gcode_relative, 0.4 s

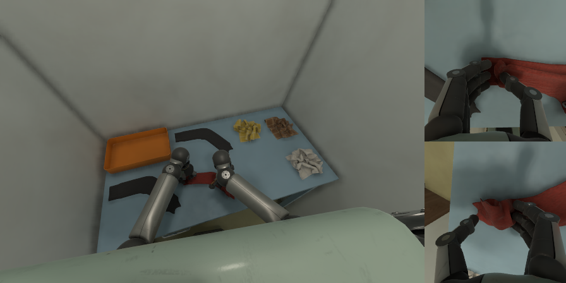R 383 -136 832, -20 -17 -96, 77 58 -26, 62, tips 0 -40 145, 23 40 147, 0 40 146, -23 39 147. L 472 77 822, 0 2 -100, -4 -100 -2, 16, tips 0 18 145, 23 -16 147, 0 -16 147, -23 -17 146. Base. Head -9 54. Camera 125 -12 1624, 58 -9 -81, -15 -99 0

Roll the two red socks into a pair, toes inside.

T1 G91 G1 X-4.2 Y-3.1 Z-0.5 A0.0 B0.0 C0.0 S61.7
T1 M100 (ring) 0.0 0.3 -1.3
T2 G91 G1 X0.0 Y0.0 Z0.0 A0.0 B0.0 C0.0 S16.2
